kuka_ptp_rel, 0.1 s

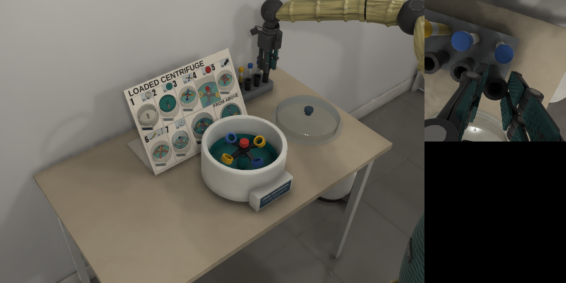R joints 142 65 19 74 115 77 31, 697 -794 118, -1 1 -100, -62 -78 0, 27. Torso joints 507. Base. Camera 508 734 1146, 19 -70 -69, -96 -27 1

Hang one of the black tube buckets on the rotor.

PTP_REL {A1 2.91, A2 0.02, A3 -0.45, A4 1.61, A5 -1.22, A6 0.96, A7 1.44}
GRIP(0.3)
